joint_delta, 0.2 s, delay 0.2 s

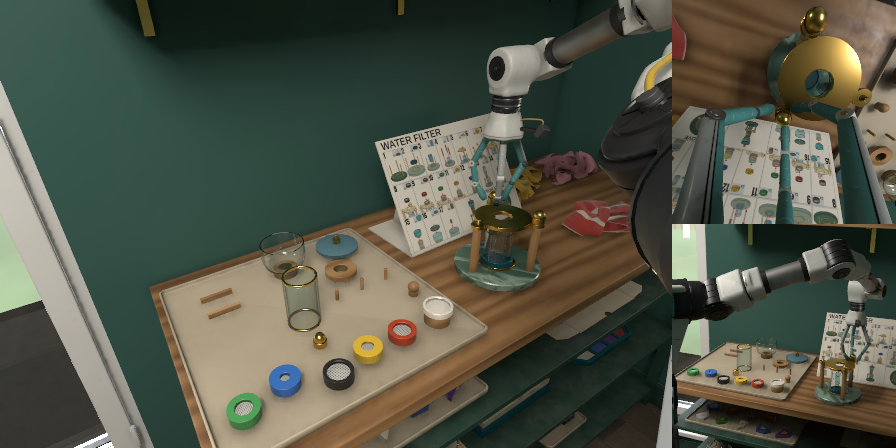R joints 45 122 -86 75 -55 64 94, 124 -794 151, 0 0 -100, 86 52 0, 31, tips 0 -22 199, 18 8 199, -20 14 199. Torso joints 389. Base. Camera 197 157 575, 28 -84 -47, -96 -29 -6

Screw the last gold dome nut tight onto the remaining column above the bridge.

R492512519502502516500504t500498501i503504501m499499500 B500500500
